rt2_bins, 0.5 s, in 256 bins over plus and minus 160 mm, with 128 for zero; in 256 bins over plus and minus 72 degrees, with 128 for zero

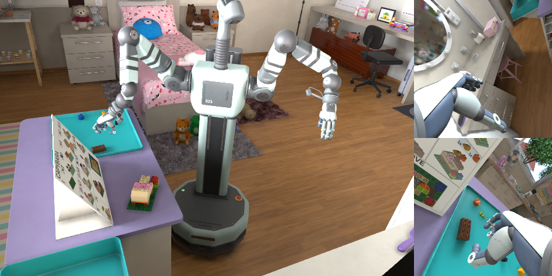R 306 -496 875, -1 -1 -100, 13 -99 0, 25, tips 13 14 91, 13 65 91, 6 36 62, -8 34 55. L 324 459 1041, 0 0 -100, -100 0 0, 81, tips 13 10 103, 18 -89 104, 3 -90 105, -11 -90 102. Base. Camera 1516 100 1688, -84 -8 -53, -14 99 6

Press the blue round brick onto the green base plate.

0 46 45 125 128 127 129 177 128 128 128 128 128 128 128 128 128 128 128 128 128 128 128 128 128 128 0 128 128 128 128 128 128 128 128 128 128 128 128 128 128 128
